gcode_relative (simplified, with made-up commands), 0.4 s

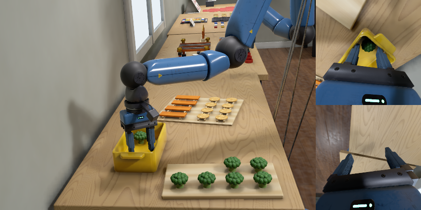R 332 -345 160, 11 -6 -99, 72 70 4, 94. L 390 599 59, 0 0 -100, 70 71 0, 49. Base. Camera -137 1526 568, 42 -84 -33, -90 -42 -7

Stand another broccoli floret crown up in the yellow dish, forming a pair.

T2 G91 G1 X-16.7 Y9.9 Z31.1 A0.0 B0.0 C5.3 S49.5
